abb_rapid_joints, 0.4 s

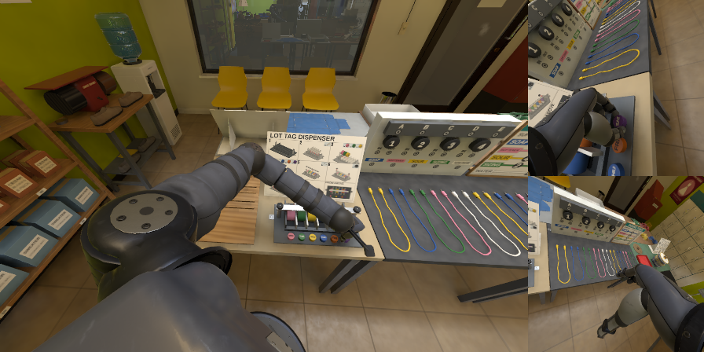R joints 110 54 -73 103 -99 96 -133, 532 -255 505, 0 0 -100, 100 0 0, 96, tips 15 -12 123, 21 106 124, 4 106 125, -13 107 122, -28 104 102. L joints 69 29 -104 95 29 -53 77, 544 57 34, 0 1 -100, -96 28 0, 11, tips 15 -30 124, 15 -66 125, 7 -45 63, -10 -43 56, -21 -40 52. Torso joints 764. Base. Head 46 45. Camera 107 58 678, 49 50 -71, 72 -70 0
T_ROB_R: MoveAbsJ [110.3,54.2,-72.8,102.8,-98.6,95.6,-133.2], vmax, fine, tool0;
T_ROB_R: g_MoveTo 96.0;
T_ROB_R: Set_thumb [15.0,-12.0,123.1];
T_ROB_R: Set_index [21.1,105.7,124.2];
T_ROB_R: Set_middle [3.9,106.3,125.3];
T_ROB_R: Set_ring [-12.5,106.7,121.6];
T_ROB_R: Set_little [-28.1,104.4,102.2];
T_ROB_L: MoveAbsJ [68.8,28.6,-104.4,95.0,28.6,-53.5,76.8], vmax, fine, tool0;
T_ROB_L: g_MoveTo 10.8;
T_ROB_L: Set_thumb [14.9,-29.6,124.2];
T_ROB_L: Set_index [15.0,-65.6,125.2];
T_ROB_L: Set_middle [6.9,-45.2,62.6];
T_ROB_L: Set_ring [-9.9,-42.6,56.2];
T_ROB_L: Set_little [-21.0,-40.1,51.9];
Set_torso [764.3];
Set_base [0.0,0.0,0.0];
Set_head [45.9,45.5];

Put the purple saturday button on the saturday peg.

T_ROB_L: MoveAbsJ [67.8,28.3,-104.5,94.0,27.7,-52.8,77.0], vmax, fine, tool0;
T_ROB_L: g_MoveTo 0.0;
T_ROB_L: Set_thumb [15.2,-38.6,121.3];
T_ROB_L: Set_index [16.1,-56.2,122.9];
T_ROB_L: Set_middle [6.9,-45.3,62.5];
T_ROB_L: Set_ring [-10.0,-42.7,55.8];
T_ROB_L: Set_little [-20.9,-40.7,51.7];
Set_head [45.8,45.5];
